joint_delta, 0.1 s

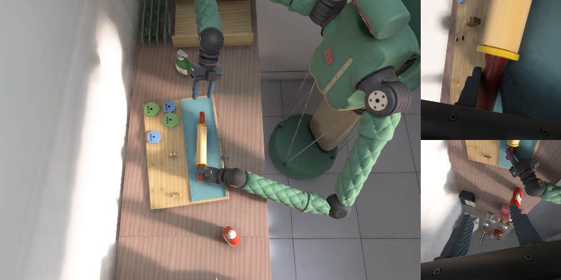R joints 103 41 -77 112 -90 70 161, 749 -15 508, 41 47 -78, -89 3 -45, 53. L joints 28 35 -33 106 -132 52 -84, 849 143 58, 63 -55 -55, -52 23 -82, 27. Torso joints 922. Base. Camera 875 544 1607, -8 -33 -94, -93 37 -5

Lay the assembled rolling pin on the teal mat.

L519496494499501591574473 B500500500
